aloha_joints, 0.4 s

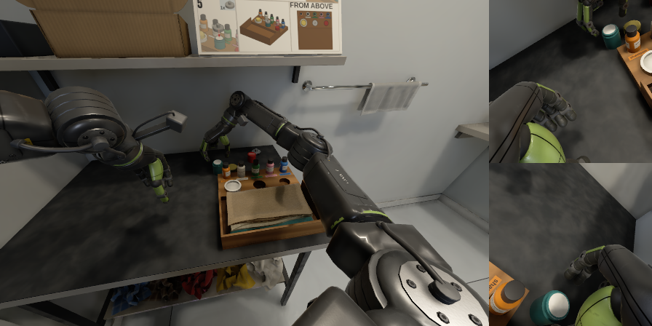R joints 89 36 -69 49 107 -86 -58, 610 -256 87, -1 0 -100, 32 95 0, 58, tips 15 10 124, 24 84 126, 6 84 125, -10 40 66, -21 39 59. L joints 130 15 -108 101 -79 62 -108, 439 -46 160, -16 -6 -99, -96 25 14, 46, tips 15 -16 124, 21 -77 125, 4 -78 125, -13 -78 122, -28 -80 109. Torso joints 238. Base. Head -33 35. Camera 96 -49 443, 68 -45 -58, -55 -84 0
[2.268, 0.267, -1.888, 1.761, -1.378, 1.081, -1.883, 0.48, 0.015, -0.016, 0.124, 0.021, -0.077, 0.125, 0.004, -0.078, 0.125, -0.013, -0.078, 0.122, -0.028, -0.080, 0.109, 1.546, 0.632, -1.201, 0.850, 1.873, -1.493, -1.015, 0.61, 0.015, 0.010, 0.124, 0.024, 0.084, 0.126, 0.006, 0.084, 0.125, -0.010, 0.040, 0.066, -0.021, 0.039, 0.059, 0.238, 0.000, 0.000, 0.000, -0.580, 0.618]

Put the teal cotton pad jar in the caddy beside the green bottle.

[2.268, 0.267, -1.888, 1.761, -1.377, 1.081, -1.883, 0.48, 0.015, -0.016, 0.124, 0.021, -0.078, 0.125, 0.004, -0.078, 0.125, -0.013, -0.077, 0.122, -0.028, -0.079, 0.109, 1.531, 0.632, -1.198, 0.848, 1.868, -1.480, -1.027, 0.61, 0.015, 0.010, 0.124, 0.024, 0.084, 0.126, 0.006, 0.084, 0.125, -0.009, 0.040, 0.066, -0.021, 0.039, 0.059, 0.238, 0.000, 0.000, 0.000, -0.578, 0.618]
